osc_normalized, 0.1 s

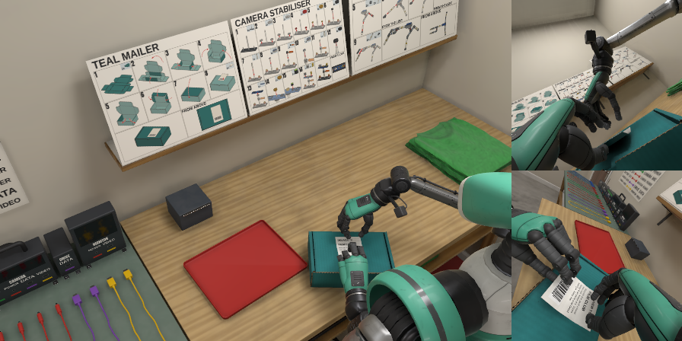R 445 29 958, -5 2 -100, 38 93 0, 22, tips 15 28 124, 21 65 125, 4 66 125, -13 65 122, -27 68 109. L 374 75 952, 79 -32 -53, -49 21 -85, 27, tips 15 -26 124, 23 -68 125, 6 -68 125, -10 -40 66, -21 -39 60. Base. Camera -299 624 2019, 70 -27 -66, -38 -93 -2

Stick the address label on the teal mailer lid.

[-0.050, 0.040, -0.004, -0.003, 0.000, -0.084, 0.53, 0.000, 0.000, 0.000, 0.000, 0.000, 0.000, 0.000, 0.000, 0.000, 0.000, 0.000, 0.000, 0.000, 0.000, 0.000, 0.008, -0.003, 0.005, 0.000, 0.000, 0.000, 0.42, 0.000, 0.000, 0.000, 0.000, 0.000, 0.000, 0.000, 0.000, 0.000, 0.000, 0.000, 0.000, 0.000, 0.000, 0.000, 0.000, 0.000, 0.000]
